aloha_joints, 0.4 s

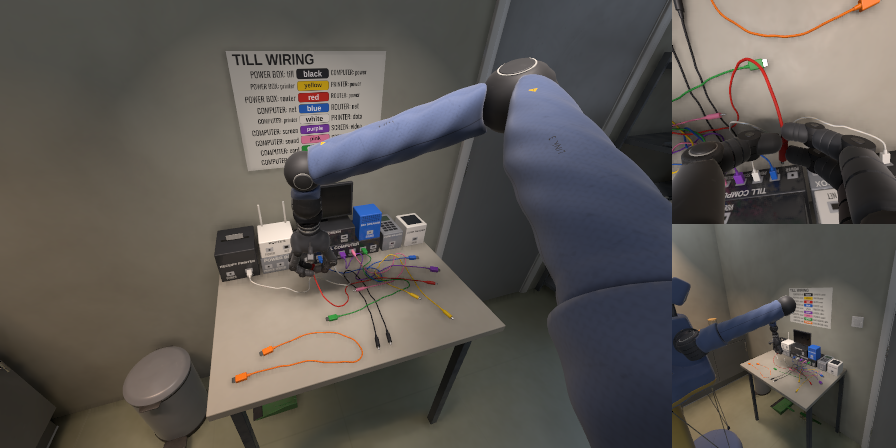R joints 112 30 -120 108 -67 4 91, 771 -147 921, 13 -4 -99, 26 96 0, 1, tips 0 -14 159, 15 6 160, -15 13 161. Torso joints 664. Base. Head -17 32. Camera 143 -31 1501, 81 -25 -54, -29 -96 0
[1.948, 0.520, -2.097, 1.882, -1.168, 0.067, 1.584, 0.00, 0.000, -0.014, 0.159, 0.015, 0.006, 0.160, -0.015, 0.013, 0.161, 0.664, 0.000, 0.000, 0.000, -0.296, 0.561]

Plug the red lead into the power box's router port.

[1.875, 0.394, -2.111, 1.726, -1.079, 0.072, 1.349, 0.00, 0.000, 0.000, 0.150, 0.015, -0.005, 0.153, -0.015, 0.001, 0.154, 0.663, 0.000, 0.000, 0.000, -0.296, 0.561]
